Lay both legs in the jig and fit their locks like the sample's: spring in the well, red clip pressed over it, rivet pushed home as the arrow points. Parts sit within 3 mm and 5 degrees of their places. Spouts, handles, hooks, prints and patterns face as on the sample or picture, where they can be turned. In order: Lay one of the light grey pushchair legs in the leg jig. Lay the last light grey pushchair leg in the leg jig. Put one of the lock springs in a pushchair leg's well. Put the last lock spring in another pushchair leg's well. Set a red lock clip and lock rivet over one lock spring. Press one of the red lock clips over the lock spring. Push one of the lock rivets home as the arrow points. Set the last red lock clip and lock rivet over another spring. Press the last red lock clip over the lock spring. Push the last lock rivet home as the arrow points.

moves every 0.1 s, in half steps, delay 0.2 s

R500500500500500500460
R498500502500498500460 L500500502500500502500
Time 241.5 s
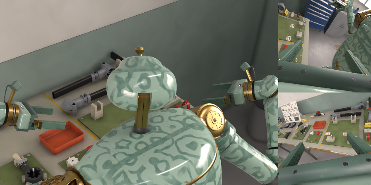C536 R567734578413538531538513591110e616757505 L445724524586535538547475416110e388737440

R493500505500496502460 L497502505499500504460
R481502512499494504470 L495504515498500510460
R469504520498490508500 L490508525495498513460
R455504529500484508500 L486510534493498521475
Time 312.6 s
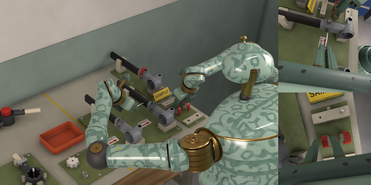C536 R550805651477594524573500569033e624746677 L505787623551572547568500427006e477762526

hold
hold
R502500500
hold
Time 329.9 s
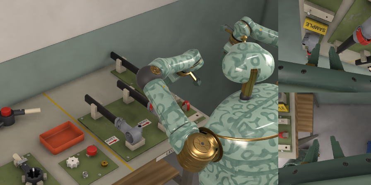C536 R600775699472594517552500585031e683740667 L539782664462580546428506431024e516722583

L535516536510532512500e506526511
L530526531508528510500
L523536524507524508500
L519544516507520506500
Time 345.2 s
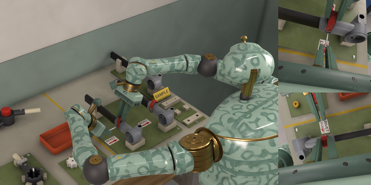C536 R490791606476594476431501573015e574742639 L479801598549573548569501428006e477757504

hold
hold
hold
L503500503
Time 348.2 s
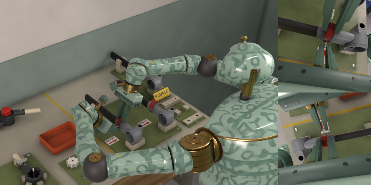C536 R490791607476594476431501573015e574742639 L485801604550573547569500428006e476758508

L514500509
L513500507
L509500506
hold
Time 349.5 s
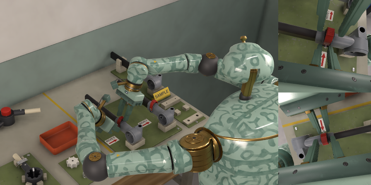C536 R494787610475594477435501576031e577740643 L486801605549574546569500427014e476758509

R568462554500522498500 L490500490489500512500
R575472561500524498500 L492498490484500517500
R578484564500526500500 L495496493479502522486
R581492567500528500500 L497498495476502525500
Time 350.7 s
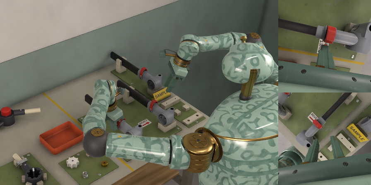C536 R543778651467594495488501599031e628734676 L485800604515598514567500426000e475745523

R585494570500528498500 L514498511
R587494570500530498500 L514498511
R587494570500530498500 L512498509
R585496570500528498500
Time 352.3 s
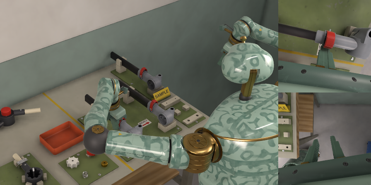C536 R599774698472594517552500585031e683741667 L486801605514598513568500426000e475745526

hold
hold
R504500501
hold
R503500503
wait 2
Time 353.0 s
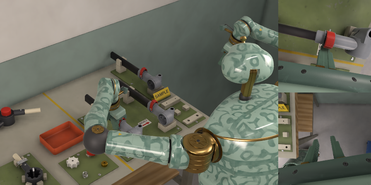C536 R600774698472594517552500585031e683741667 L486801605514598513568500426000e475745526

hold
L511496506
L512496509
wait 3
L511496506
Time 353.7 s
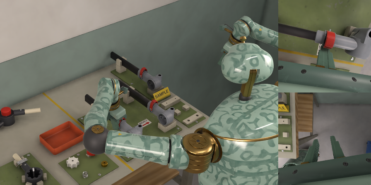C536 R599774698472594517552500585031e683741667 L486801605514598513568500427000e475745526

L507496504
L498490498500500498500
L492482490
L485470484
L480458477500500498540
L482444469500498498500
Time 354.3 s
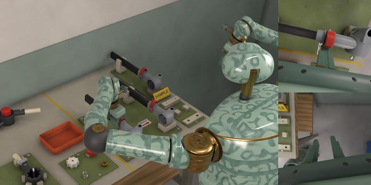C536 R600774699472594517552500585031e683741667 L484797604514598513568500426000e475743524

L486434462502496498500
L489430446504494499500
L490434434503492497500
L493440431503492495500
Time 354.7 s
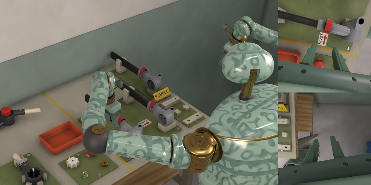C536 R600774699472594517552500585031e683741667 L481786597514598514569500428040e476738515

L493448437503494495500
L496462454503496497500
L498478471500496498500
L499490485500498498500
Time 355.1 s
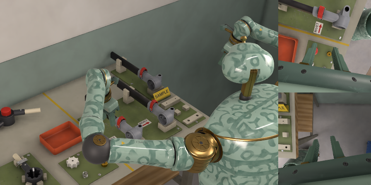C536 R600774699472594517552500585031e683741667 L479774584517597518573500432040e477736502

hold
hold
hold
L502500500
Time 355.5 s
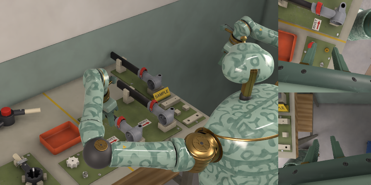C536 R600774699472594517552500585031e683741667 L479772581517597519574500433040e478736501

hold
hold
hold
hold
hold
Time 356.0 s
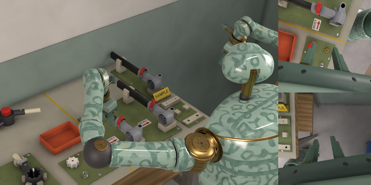C536 R600774699472594517552500585031e683741667 L479772581517597519574500433040e478736501

hold
hold
hold
hold
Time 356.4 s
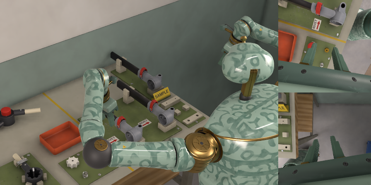C536 R600774699472594517552500585031e683741667 L479772581517597519574500433040e478736501

done
